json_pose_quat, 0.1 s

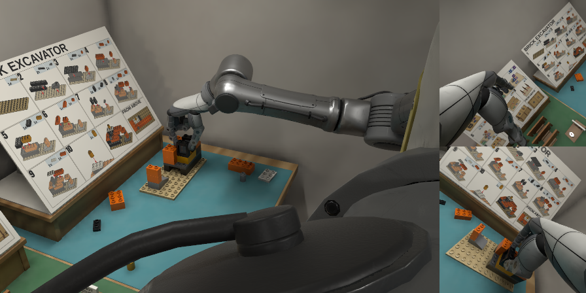R 718 -337 88, 12 2 -99, 95 28 12, 15, tips 15 27 134, 16 68 135, 7 48 68, -11 46 60. L 606 185 371, 0 0 -100, -100 0 0, 104, tips 9 10 133, 25 -112 135, 6 -113 135, -11 -113 131. Base. Camera 87 282 581, 55 -67 -50, -77 -63 0
{"right": {"position": [0.718, -0.337, 0.088], "rotation": [0.042, 0.599, 0.798, 0.045], "gripper": 0.015, "thumb": [0.015, 0.027, 0.134], "index": [0.016, 0.068, 0.135], "middle": [0.007, 0.048, 0.068], "ring": [-0.011, 0.046, 0.060]}, "left": {"position": [0.606, 0.185, 0.371], "rotation": [0.000, 0.707, -0.707, 0.000], "gripper": 0.104, "thumb": [0.009, 0.010, 0.133], "index": [0.025, -0.112, 0.135], "middle": [0.006, -0.113, 0.135], "ring": [-0.011, -0.113, 0.131]}, "base": [0.000, 0.000, 0.000]}

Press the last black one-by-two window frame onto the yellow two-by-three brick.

{"right": {"position": [0.719, -0.337, 0.082], "rotation": [0.039, 0.599, 0.798, 0.043], "gripper": 0.000, "thumb": [0.017, 0.048, 0.128], "index": [0.020, 0.049, 0.128]}, "left": {"position": [0.607, 0.185, 0.370], "rotation": [0.001, 0.707, -0.707, -0.001]}}
